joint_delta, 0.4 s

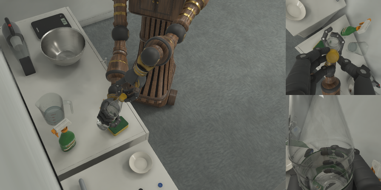R joints 47 -15 35 2 25 52, 892 -36 212, 95 12 30, -1 -91 41, 0, tips 0 -30 142, 23 -17 121, 0 -17 121, -23 -17 121. L joints 77 -12 42 15 -97 115, 794 15 316, 29 -37 -88, 9 -91 41, 20, tips 0 17 144, 23 -17 145, 0 -21 146, -23 0 139. Torso joints 716. Camera 1575 248 1473, -57 -11 -82, -26 96 6

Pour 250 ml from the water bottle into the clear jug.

R497499511508486493500t500505500i500494492m500494492r500493491 L494505503504498056485t500470483i500522490m500526489r500500500
